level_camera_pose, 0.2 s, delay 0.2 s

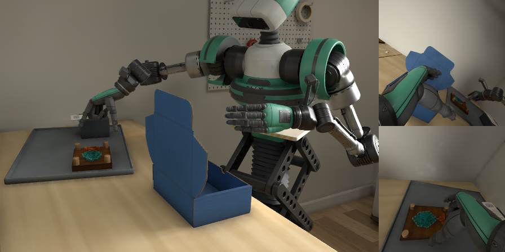R -290 311 1140, -11 94 -31, -99 -7 14, 71, tips 15 -12 123, 15 105 124, 6 43 74, -10 40 66, -22 39 59. L 138 219 962, -86 15 49, 51 22 83, 96, tips 15 12 123, 21 -106 124, 4 -106 125, -13 -107 122, -28 -104 102. Base. Camera 430, 0 26 97, 100 -1 0
R428578535489594469401493514071t500500500i500500500m500500500r500500500l500500500 L535555490414515549551522583096t500500500i500500500m500500500r500500500l500500500 B500500500

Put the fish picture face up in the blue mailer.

R425580529499599485401497488071t500500501l501500500
